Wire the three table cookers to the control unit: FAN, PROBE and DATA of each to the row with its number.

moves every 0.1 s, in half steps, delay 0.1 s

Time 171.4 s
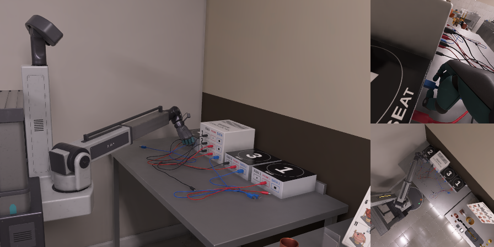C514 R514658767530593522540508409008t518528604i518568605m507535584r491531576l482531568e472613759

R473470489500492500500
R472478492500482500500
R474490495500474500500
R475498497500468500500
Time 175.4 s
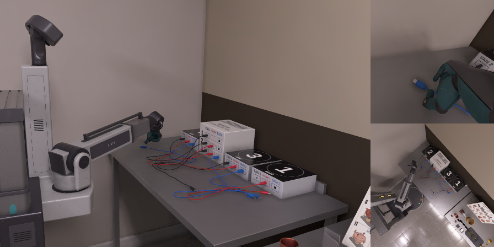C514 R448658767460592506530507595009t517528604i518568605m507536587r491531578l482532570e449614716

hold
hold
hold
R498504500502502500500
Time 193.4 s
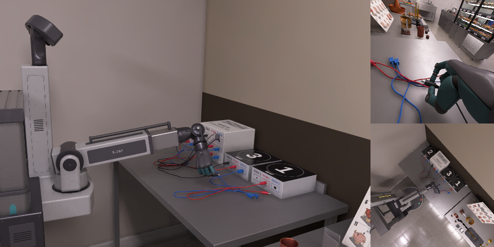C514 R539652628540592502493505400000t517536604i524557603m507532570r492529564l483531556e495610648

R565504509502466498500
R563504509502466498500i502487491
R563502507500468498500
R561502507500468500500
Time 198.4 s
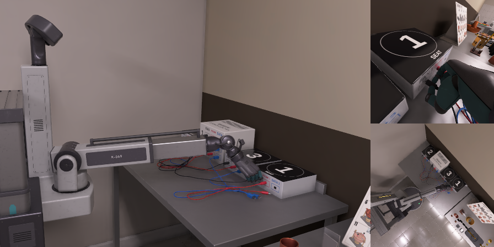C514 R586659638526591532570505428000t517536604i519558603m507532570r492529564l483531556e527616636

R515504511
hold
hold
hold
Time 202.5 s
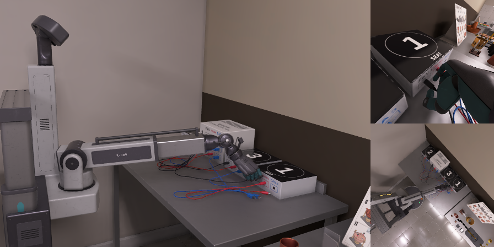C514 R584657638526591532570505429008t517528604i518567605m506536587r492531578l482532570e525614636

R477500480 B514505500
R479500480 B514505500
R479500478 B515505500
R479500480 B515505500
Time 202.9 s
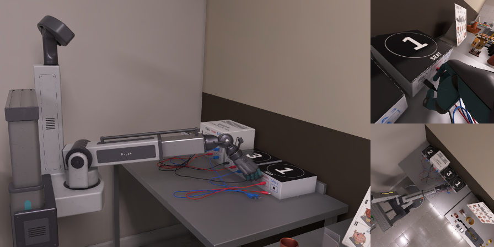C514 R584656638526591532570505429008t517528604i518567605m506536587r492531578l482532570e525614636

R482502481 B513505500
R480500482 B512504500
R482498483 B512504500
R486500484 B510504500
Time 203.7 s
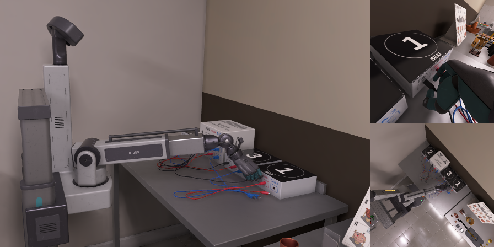C514 R584657638526591532570505429008t517528604i518567605m506536587r492531578l482532570e525614637

R498498498
hold
hold
hold
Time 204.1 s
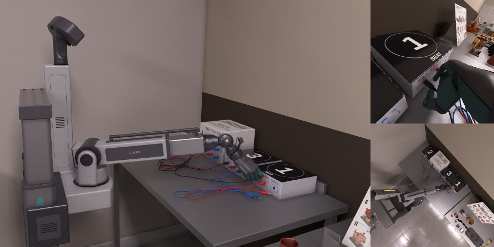C514 R584656638526591532570505429008t517528604i518567605m506536587r492531578l482532570e525614637

R497492497500502500500t500497500i499502501
R492484491500504500500t500494501i499506501
R489478488500510502500t499492502i498509501
R489478486500518502500t499493502i499508500
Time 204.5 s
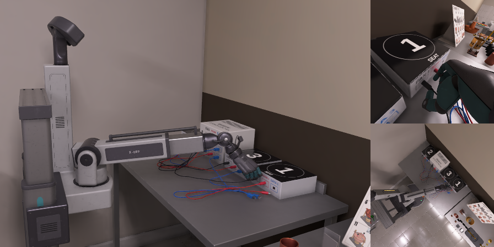C514 R583654636527591532568505427014t517524604i517571605m506536587r492531578l482532570e524613637

R492482483500526502500
R496486482501532504500
R498490482501534504500
R498492480500536502500
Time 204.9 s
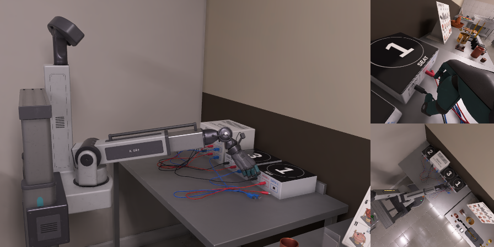C514 R581650633531591526551507414023t516519606i516577605m506536587r492531578l482532570e524609639

R498494480500536502500
R498496482501534504500
R498498482501534504500
R498500482501534504500
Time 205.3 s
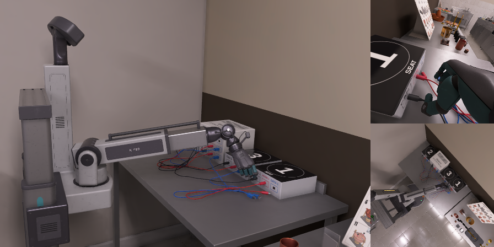C514 R581649628536592518526509404023t516519606i516577605m506536587r492531578l482532570e528607642

R496502482500534502500
R496502482500536502500
R496504482502536502500
R496506482502534502500
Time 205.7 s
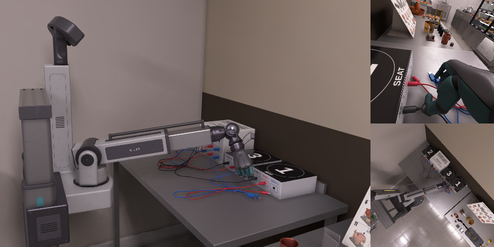C514 R580649624538592509499510401023t516519606i516577605m506536587r492531578l482532570e533606644

R496506482503534503500
R496506482503536503500
R496506480502536502500
R496504482500534502500
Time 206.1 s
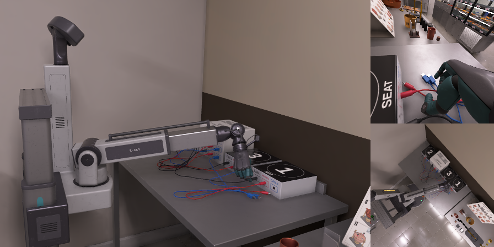C514 R579650619539592501472512405023t516519606i516577605m506536587r492531578l482532570e539606644

R496504482501534504500
R496506482503534503500
R496506482502534502500
R496504482502534502500
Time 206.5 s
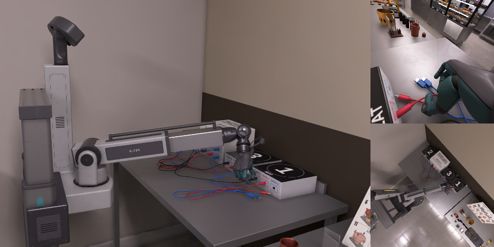C514 R578651615536593492448513415023t516519606i516577605m506536587r492531578l482532570e546607642

R496504482502536502500
R496506482502534502500
R497504486502528502500
R499502488502520502500
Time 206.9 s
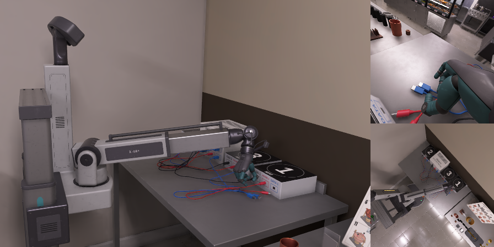C514 R576652611533593485428514432023t516519606i516577605m506536587r492531578l482532570e553607639

R501502494500510502500
R500502498500504502500
R500500500
hold
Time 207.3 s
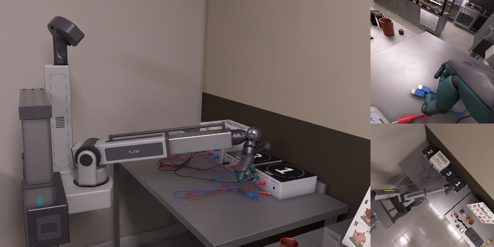C514 R576653609531594483423514438023t516519606i516577605m506536587r492531578l482532570e556607637

R502500500
R504506499498500502500
R508516498497502503500
R516528497495504507500
R522536495496504509500
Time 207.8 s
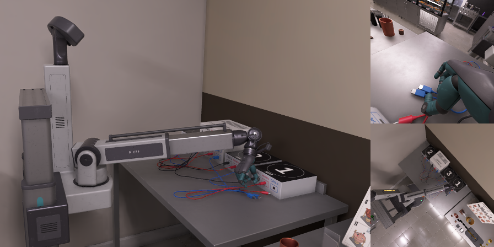C514 R577654609529594482423512438023t516519606i516577605m506536587r492531578l482532570e557609637

R519534494495502507500
R511530496497502505500
R506528499
R504524501
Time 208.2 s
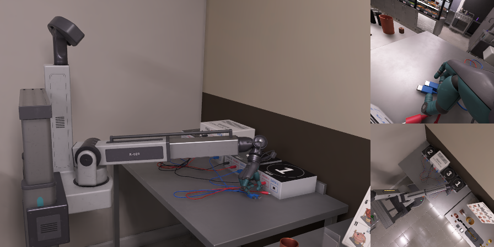C514 R580662608523595478421506440023t516519606i516577605m506536587r492531578l482532570e564616637

R502522502
R502518500
hold
Rt500502499i500498500
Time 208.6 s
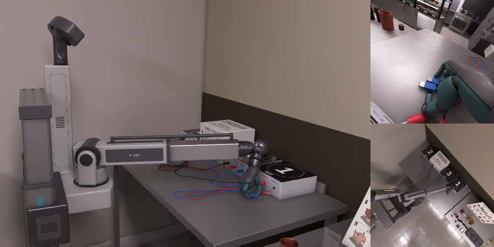C514 R581666608523595478420506440023t516519606i516577605m506536586r492531578l482532570e565620637

Rt501504498i501495500
Rt501504498
Rt501504499i501495500
Rt501505500i499500500
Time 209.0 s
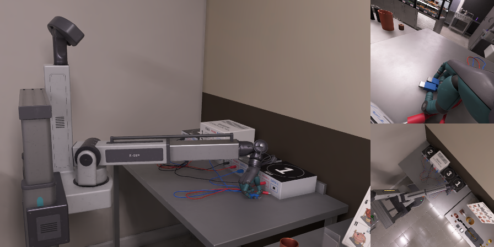C514 R581666608523595478420505440018t517522604i517574605m506536586r492531578l482532570e565620637

Ri499500500
Rt500503500
Rt500502500
hold
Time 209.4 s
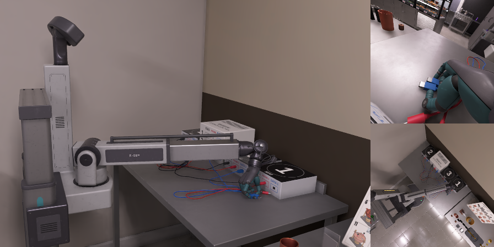C514 R581666608523595478420505440013t518526604i517573605m506536586r492531578l482532570e565620637

Rt499498500i500499500
Rt500501499i501495499m500500499r500500498l501500500
Rt500505497i501491497m500499496r500499496l501500497
Rt501511496i502487495m500498496l502499496
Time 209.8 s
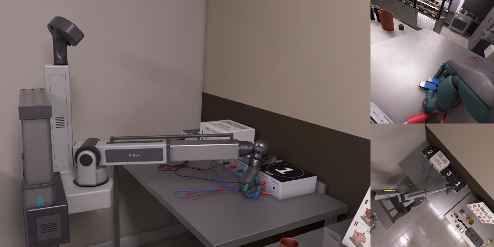C514 R581666608523595478420505440013t517526604i517573605m506536585r492531578l482532570e565620637

Rt501511496i502488495m500498496r500499496
Rm501499496r500499496l502500496
Rm501499496r500499496l501499496
Rm500499496r500499496l501499496
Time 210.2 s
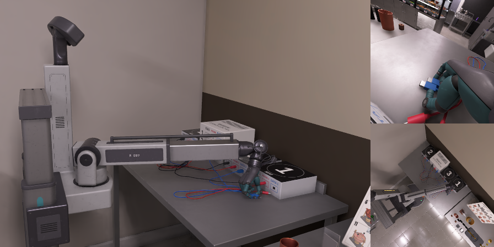C514 R581666608523595478421506440010t518527604i517570605m506534581r492530574l483531566e565620637

Rt500511496m500499496r500499496l501499496
Ri502488495m500499496r500499496l501500497
Rm500499496r500499496l500500497
Rm500499496r500499496
Rm500500496r500500496l500501498
hold
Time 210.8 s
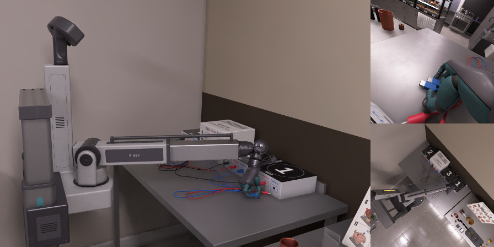C514 R581667608524595478421506440008t518528604i517570605m507532572r492528567l483530558e565620637

Rr500500497
Rr500500497
Rr500501498
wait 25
R503494493
R505488485
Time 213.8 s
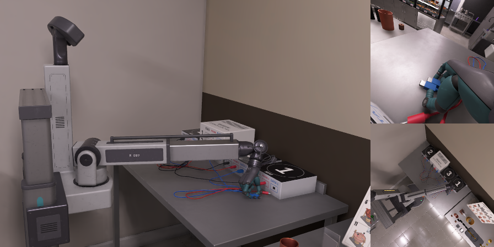C514 R581667608523595478421506440008t518527604i517570605m507533570r492529564l483531557e565620637

R506490470
R508494459
R506496462
R504498471
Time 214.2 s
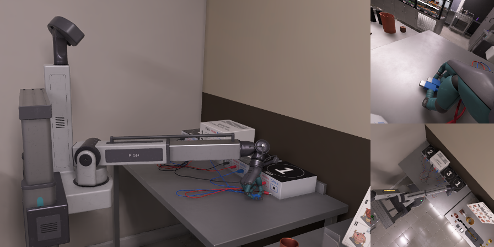C514 R582665602523595478420506440008t518527605i517569605m507533570r492529564l483531557e566619632

R503500485498500500500
hold
hold
hold
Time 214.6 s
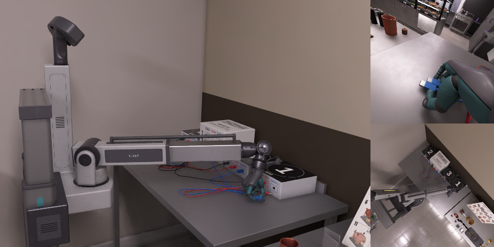C514 R583665598523595478420505440008t518527605i517569605m507533570r492529564l483531557e567619629

hold
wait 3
R500500490
R497498478500502500500
R494498460500506500500
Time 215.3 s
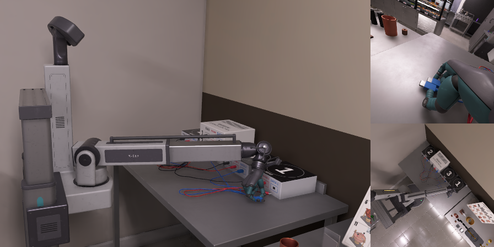C514 R582665596523595477420505440008t518527605i517569605m507533570r492529564l483531557e567619628

R490500445500508500500
R491500439500508500500
R491500437500508500500
R489500437500508500500
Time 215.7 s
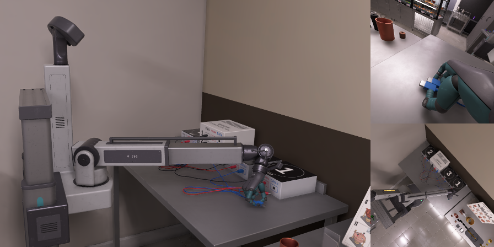C514 R580664584522595476417505445008t518527605i517569605m507533570r492529564l483531557e566619618

R489500437500508500500
R491498439500506500500
R491498439498506500500
R489500441498508500500
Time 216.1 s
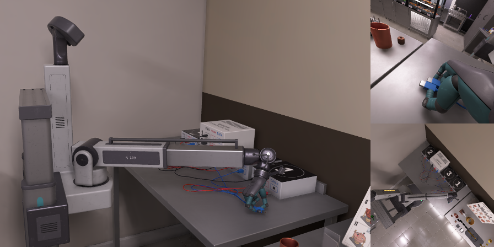C514 R578664570521595476414506449008t518527605i517569605m507533570r492529564l483531557e566618605

R491502449500508500500
R494508464
R499512484t500509497i501491497
R501508494t500503499i500497499
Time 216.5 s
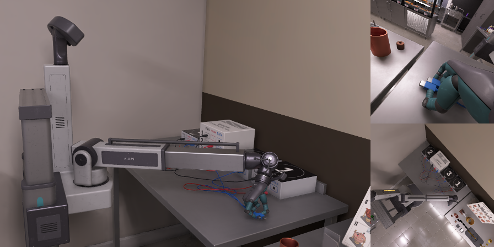C514 R576666561519595475412506453008t518527605i517569605m507533570r492529564l483531557e566619595

Rt500499500i500501500r500500501
Rr500500501
Rt500499500i500501500r500500499
Rt500499500r500500499
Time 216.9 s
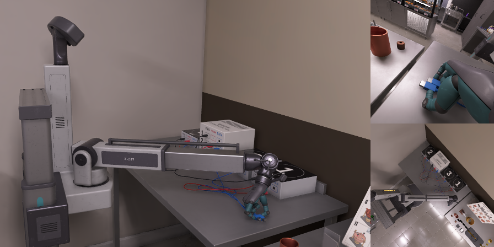C514 R576666560520595474412505453011t518526605i517571605m507533570r493529565l483531557e566620594

Rt500497501i500503500
Rt499494502i499506500m500500505r500500503l500500503
Rt499495501i499505500m500502509r499501507l500499506
Rt499497500i500502500m500502509r499501506l499500509
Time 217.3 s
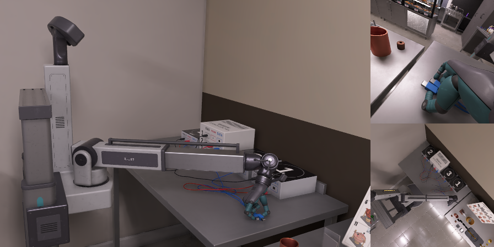C514 R576666560520595474412505453015t517523606i517574605m507532571r493529565l483531557e566620594

Rm500503509l500500505
Rm499502508r500501503l500501503
R500498502m499502506r500501503l500501502
R500490502m500501504
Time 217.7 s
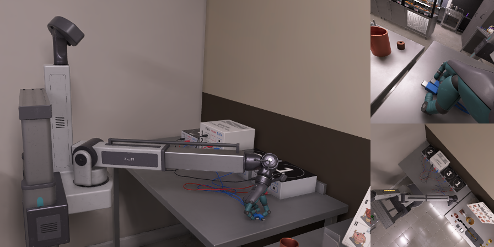C514 R576666560520595474412505453021t517520606i517576605m506535584r492530573l482531565e566620594

R500482502r499501503l500501502
R497472507500492500500m500500501r499501503l500501505
R495464515502484498500
R492464522502478498500r500500502
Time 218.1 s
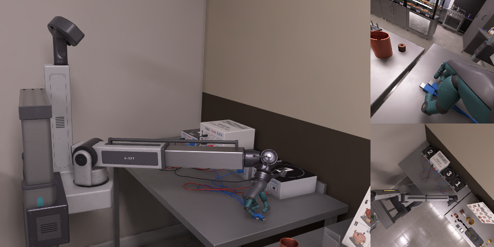C514 R576661561521595476414506449021t517520606i517576605m506536586r491532577l482532568e565617595

R493468526502474498500
R494478522502478498500
R497486513502486498500
R499492506
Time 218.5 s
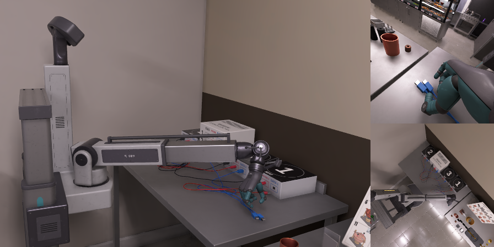C514 R575655566526595481424508436021t517520606i517576605m506536586r491532579l482532570e557610600

R500498502500498500500
hold
hold
hold
Rt513507503i499508503m500503507r500500501
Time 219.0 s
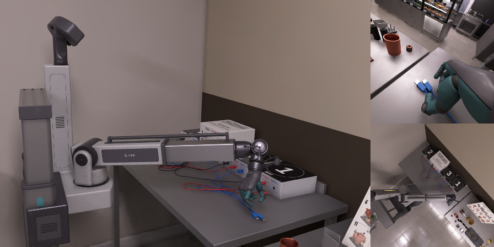C514 R575655566527595482425509434021t517520606i517576605m506536586r491532579l482532570e556610601

Rt537524501i501528507m498525528r499507515l499501505
Rt549544490i505551497m497572534r494546538l492520526
Rt539558476i506552485m498597511r492585530l482557530
Rt510560468i508536482m500587484r493594502l479579509
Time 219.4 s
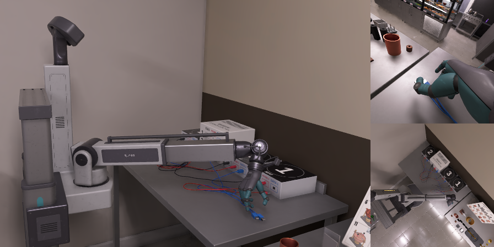C514 R575655566527595482425509434033t560549605i519615610m503580622r488554608l479541587e556610601

Rt491544474i506514490l485564490
Rt490523484i504505495m501511492r500528483l494531485
Rt492507498i503498502m501493506r500509492l499509493
Rt493495509i502489511m500454522r501484511l499499501
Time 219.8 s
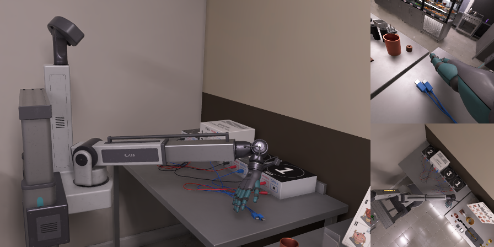C514 R575655566527595481425509434025t562601574i526639594m504644603r483635600l460613588e556610601

Rt487486516i503482516m501408505r504432517l505467515
Rt479480516i502479515m501399469r508399487l515429503
Rt478484510i502487508m501430456r508413458l520422477
Rt485491504i500490506m500473465r505455455l510447464
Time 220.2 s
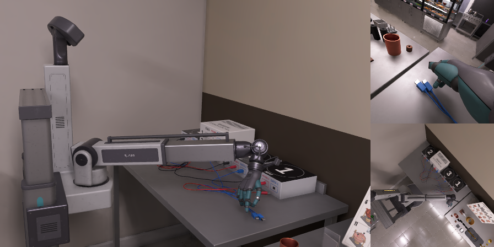C514 R575655566527595482425509434000t544586592i529619611m505543602r488552608l473565601e556610601

Rt494496501i500494503l507481474
Rt498497501i499495503m500498492r500498491l506497488
R500500502m500499494r500499495l503499494
R501500506502496500500l502499496
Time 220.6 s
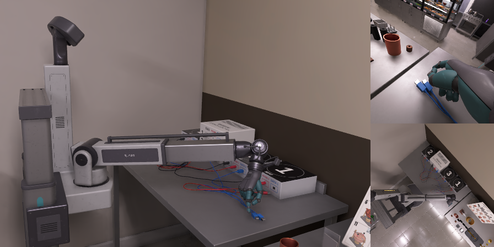C514 R575655566527595481425509434000t533579594i529611615m505529577r491527571l480529567e556610601

R500500510502490502500
R498500519505482503500
R499500525507476505500
R498498527509472504500
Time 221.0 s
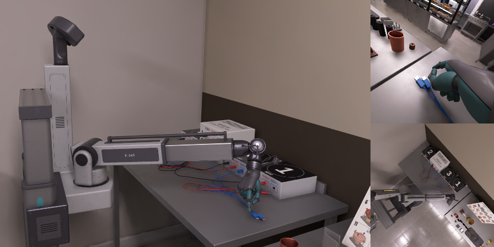C514 R574655569527595487432510428000t533578595i529610616m505529574r492526569l481528565e554609602

R498500529511468504500
R496500529511468504500
R496498529509468504500
R496498528509468506500
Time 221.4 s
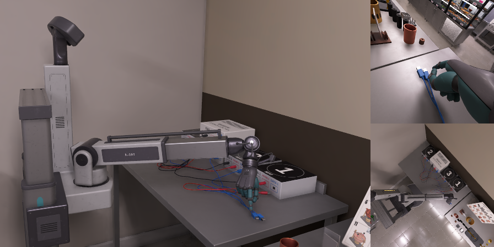C514 R573655576525597501450514414000t533578595i529610616m505529574r492526569l481528565e548608605

R497498525509468506500
R497498523511468504500
R497498523511470504500
R496500521509470504500
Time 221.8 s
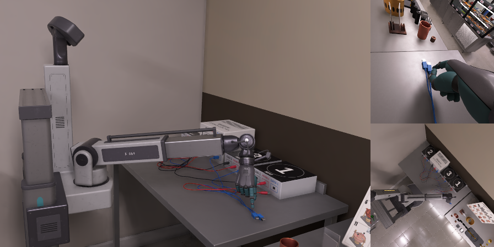C514 R572654582520597514472519406000t533578595i529610616m505529574r492526569l481528565e543606606

R497500517509472504500
R499498513507480503500
R500498508505488503500
hold
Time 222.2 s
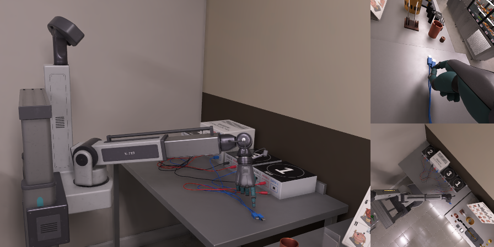C514 R571654586513597522489524403000t533578595i529610616m505529574r492526569l481528565e540604606

hold
R500508500
R500518498
R502524498
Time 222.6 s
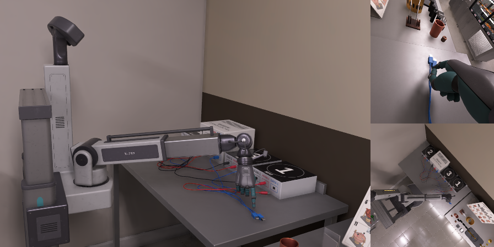C514 R571655586513596523490524404000t533578595i529610616m505529574r492526569l481528565e540605605

R500526498
R491518494
R481508490
R475502487
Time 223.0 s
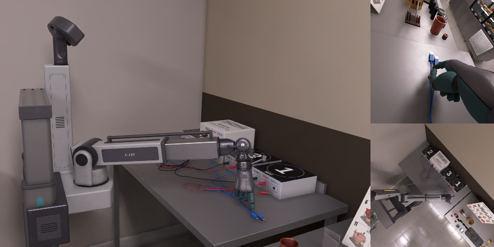C514 R570660585513596523490524404000t533578595i529610616m505529574r492526569l481528565e539609605

R470500486500496500500
R460500486500484500500
R448500487500474500500
R442498486500470500500
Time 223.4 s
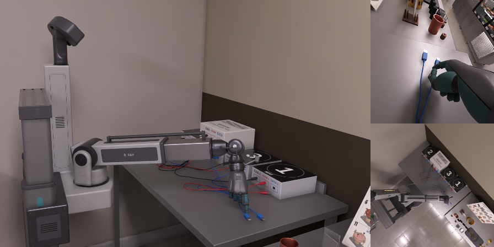C514 R562660581511596524498525403000t533578595i529610616m505529574r492526569l481528565e532609602

R444498487500470500500
R446496487498470500500
R452492488498470500500
R470474492500470500500
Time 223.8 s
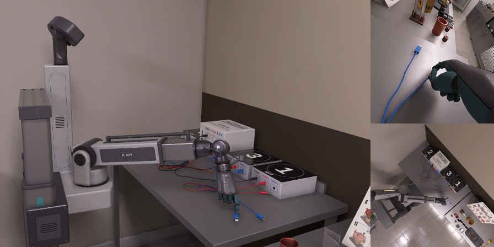C514 R549659578505597525521524405000t533578595i529610616m505529574r492526569l481528565e516609598

R487458497500472500500
R498460500500478500500
R500474500500486500500
hold
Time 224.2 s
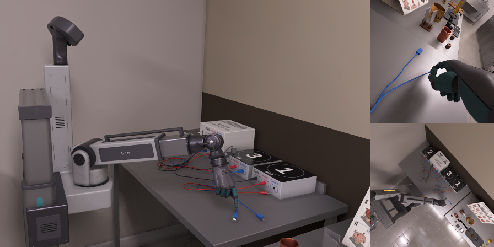C514 R546652578500597526538524411000t533578595i529610616m505529574r492526569l481528565e509603595

R502498502
R502500502
hold
R500500502500498500500
